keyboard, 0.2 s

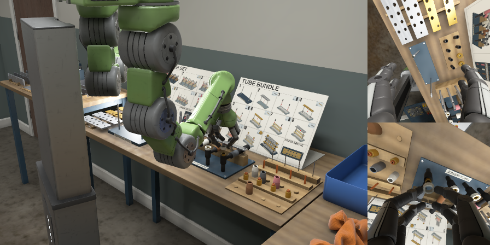R 150 554 1258, 11 96 28, -93 0 37, 21, tips 18 -18 146, 18 18 146, -18 14 145, -18 -14 145. L -257 460 1661, 0 100 0, 92 0 40, 126, tips 18 74 147, 18 -74 147, -18 -74 147, -18 74 147. Base. Camera 1529, 0 35 93, 100 0 0

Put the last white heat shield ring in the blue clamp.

R> d1 f8 s1 x15
